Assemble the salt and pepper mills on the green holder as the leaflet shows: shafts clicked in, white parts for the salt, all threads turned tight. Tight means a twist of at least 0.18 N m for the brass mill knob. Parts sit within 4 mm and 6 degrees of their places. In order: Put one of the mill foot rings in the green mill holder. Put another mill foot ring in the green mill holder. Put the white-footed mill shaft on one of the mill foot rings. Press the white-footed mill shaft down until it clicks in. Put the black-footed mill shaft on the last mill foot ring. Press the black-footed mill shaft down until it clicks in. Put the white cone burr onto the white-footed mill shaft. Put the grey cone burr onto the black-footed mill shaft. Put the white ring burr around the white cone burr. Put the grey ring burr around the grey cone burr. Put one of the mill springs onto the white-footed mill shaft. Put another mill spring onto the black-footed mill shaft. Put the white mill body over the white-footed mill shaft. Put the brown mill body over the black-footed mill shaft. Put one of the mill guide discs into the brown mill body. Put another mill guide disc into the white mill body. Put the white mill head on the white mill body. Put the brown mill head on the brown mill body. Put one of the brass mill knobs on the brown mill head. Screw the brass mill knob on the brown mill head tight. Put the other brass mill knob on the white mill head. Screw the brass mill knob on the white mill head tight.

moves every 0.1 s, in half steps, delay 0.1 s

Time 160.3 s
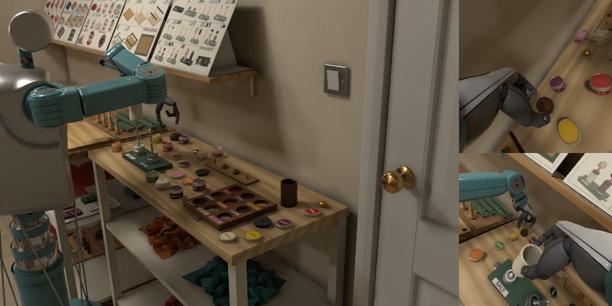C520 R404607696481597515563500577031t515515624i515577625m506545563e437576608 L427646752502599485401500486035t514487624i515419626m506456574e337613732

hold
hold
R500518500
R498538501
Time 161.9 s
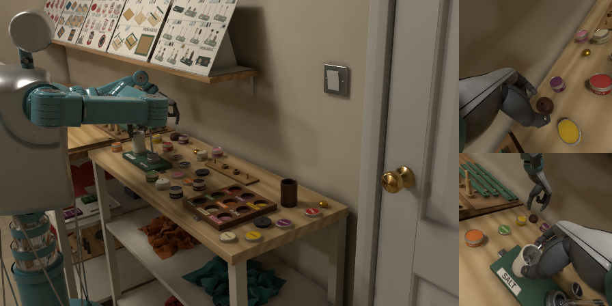C520 R403640697481597516563500577031t515515624i515577625m506545563e436595607 L427646752502599485401500486035t514487624i515419626m506456574e337613732

hold
Rt501507499i500494499
R501498502t500502500i500498500
Rt500499500i500501500
R502496499t500498500i500501500
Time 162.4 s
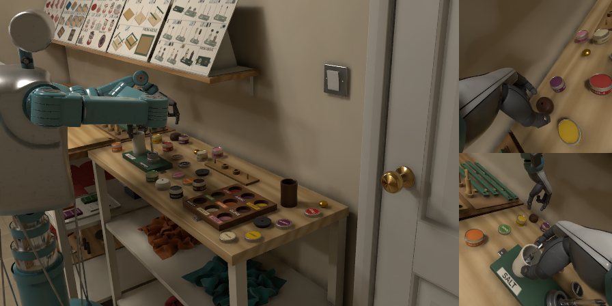C520 R403640697481597515563500577031t515515624i515577625m506545563e436596607 L427646752502599485401500486035t514487624i515419626m506456574e337613732

R505482494t500498500i500502500
R510464487t500498500i500502500
R521462469500502500500t500495500i500506500m500500502e520472470
R534468449500504500500t500490500i500511500m500499506
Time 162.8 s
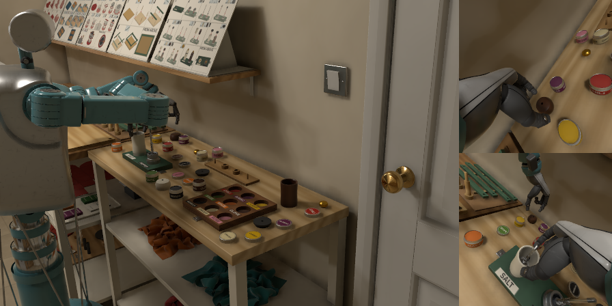C520 R405637696481597515563500577035t515512624i515580625m506545563e437594606 L427646752502599485401500486035t514487624i515419626m506456574e337613732

R550478430500508500500t500492500i500509500m500498507
R560482417500512500500m500499507
R568488411498514501500m500500505e526490402
R571492411498516501500m500500504e520488400
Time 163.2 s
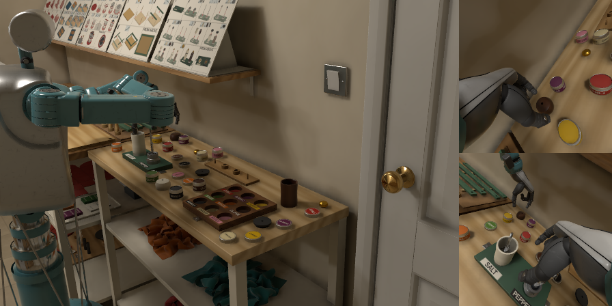C520 R414631682482597517568499574048t515504624i515590626m506543570e443590592 L427646752502599485401500486035t514487624i515419626m506456574e337613732

R573494415500518500500e512490400
R577498416500520500500e505492404
R581500418497520500500
R582500420497522500500
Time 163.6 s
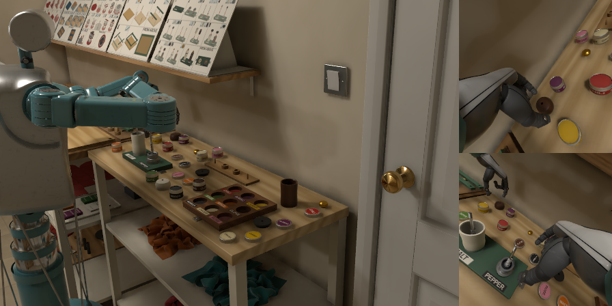C520 R430630664484597519577500564048t515503624i515590626m506543574e446588570 L427646752502599485401500486035t514487624i515419626m506456574e336613732

R582502423500522500500
R583502424500524500500
R587504426500524500500
R589504428500524500500e480490440
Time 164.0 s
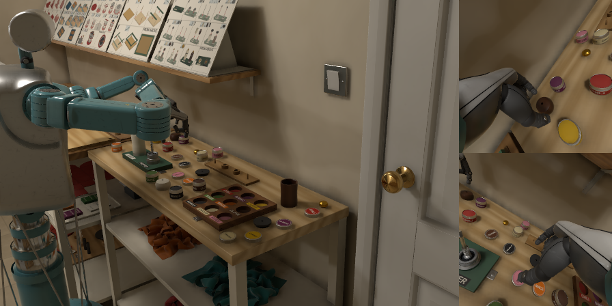C520 R448630647488597521586500551048t515503624i515590626m506543574e444588552 L427646752502599485401500486035t514487624i515419626m506456574e336613732

R590506430499524498500
R591506431499526498500
R591508431500526500500
R591508431500524500500
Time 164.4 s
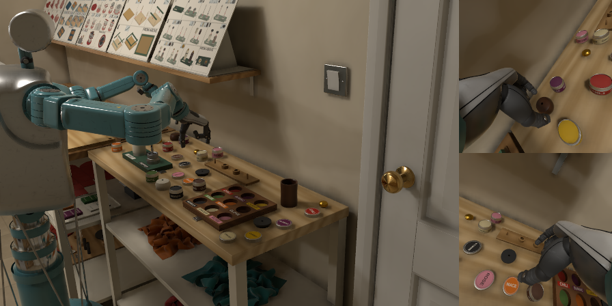C520 R467631633492597523594500535048t515503624i515590626m506543574e440587540 L427646752502599485401500486035t514487624i515419626m506456574e336613732

R591508434500524500500
R592508436499524498500
R592510436499524498500e496494491
R592510433500524500500
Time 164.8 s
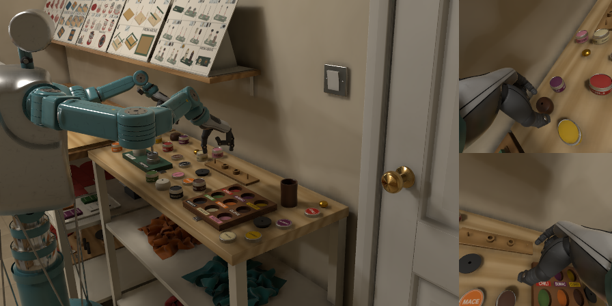C520 R487633619495597524598500518048t515503624i515590626m506543574e437587534 L427646752502599485401500486035t514487624i515419626m506456574e336613732

R592510433500522500500
R591512434499522498500
R591512434499522498500
R589514432499520498500
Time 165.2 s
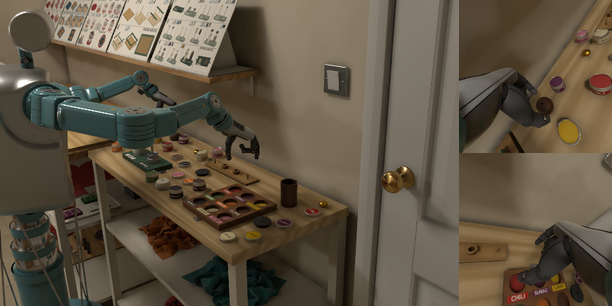C520 R507635605499597524600501501048t515503624i515590626m506543574e437587534 L427646752502599485401500486035t514487624i515419626m506456574e337613732

R588516431499518498500
R587516432500516497500e516500531
R579518435502514499500e519502538
R569516443499510498500
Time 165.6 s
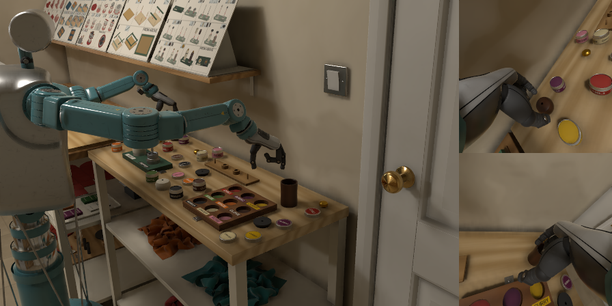C520 R525639590502597524599501488048t515503624i515590626m506543574e440588540 L427646752502599485401500486035t514487624i515419626m506456574e336613732

R552518456499506498500
R534518469
R518510484
hold
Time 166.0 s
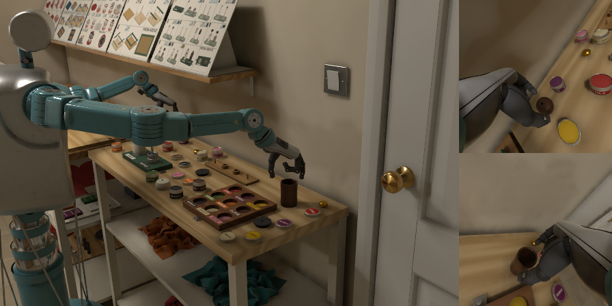C520 R537642580504597524599500483048t515503624i515590626m506543574e442590548 L427646752502599485401500486035t514487624i515419626m506456574e337613732

hold
hold
R500502500
R501508502t500506500i500496500
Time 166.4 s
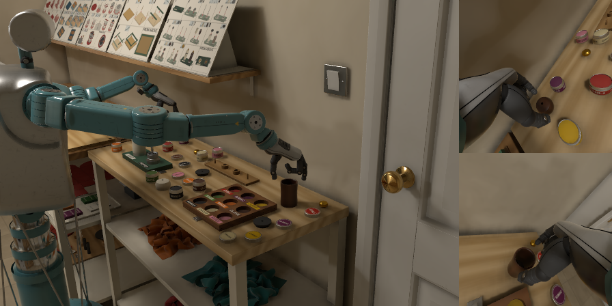C520 R538642580504597524599500483048t515503624i515590626m506543574e443590548 L427646752502599485401500486035t514487624i515419626m506456574e337613732

R500522507
R501528512i500496500
R502526509t500504500i500497500
R501516504t500501500i500499500
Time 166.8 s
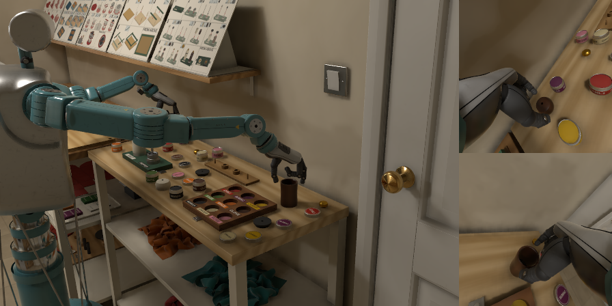C520 R538646581504597524599500483041t515508624i515586625m506543574e443592550 L427646752502599485401500486035t514487624i515419626m506456574e337613732

R500508503
Rt500499500
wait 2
Rt500505500i500495500
R502502499
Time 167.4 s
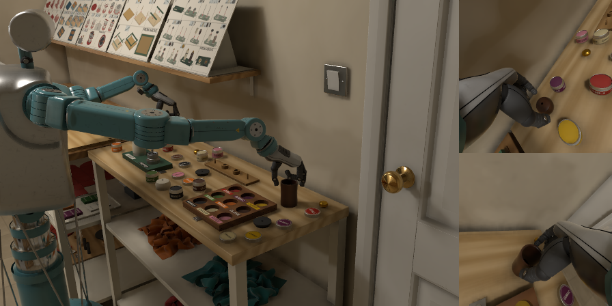C520 R538648582504597524599500483040t515509624i515585626m506543574e443593551 L427646752502599485401500486035t514487624i515419626m506456574e337613732

hold
Rt500504500i500495500
Ri500495500
Rt500503500i500495500
Rt500501500i500498500
